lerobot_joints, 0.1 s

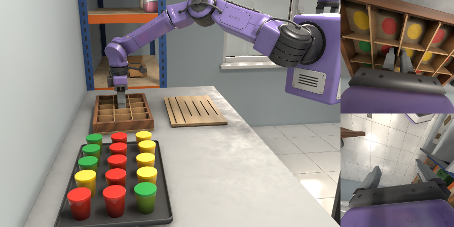R joints 169 -20 -41 109 50 -91 -19, 383 -398 301, 0 0 -100, 0 100 0, 94. L joints 115 18 -35 59 48 -71 42, 547 558 33, 0 0 -100, -93 38 0, 20. Torso joints 675. Base. Camera -525 1014 425, 79 -50 -35, -53 -85 -1
{"right_j1.pos": 169.2, "right_j2.pos": -19.7, "right_j3.pos": -41.5, "right_j4.pos": 109.4, "right_j5.pos": 49.6, "right_j6.pos": -91.4, "right_j7.pos": -18.9, "right_grip.pos": 100, "left_j1.pos": 115.2, "left_j2.pos": 17.5, "left_j3.pos": -35.0, "left_j4.pos": 59.3, "left_j5.pos": 48.1, "left_j6.pos": -71.4, "left_j7.pos": 41.8, "left_grip.pos": 21, "t1.pos": 675.1, "forward.pos": 0.0, "left.pos": 0.0, "turn_left.pos": 0.0}

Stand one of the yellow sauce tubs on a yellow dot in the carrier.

{"right_j1.pos": 169.2, "right_j2.pos": -19.7, "right_j3.pos": -41.5, "right_j4.pos": 109.3, "right_j5.pos": 49.6, "right_j6.pos": -91.4, "right_j7.pos": -18.9, "right_grip.pos": 100, "left_j1.pos": 115.9, "left_j2.pos": 17.4, "left_j3.pos": -35.3, "left_j4.pos": 59.4, "left_j5.pos": 48.1, "left_j6.pos": -72.0, "left_j7.pos": 42.1, "left_grip.pos": 21, "t1.pos": 675.1, "forward.pos": 0.2, "left.pos": 0.0, "turn_left.pos": 0.0}
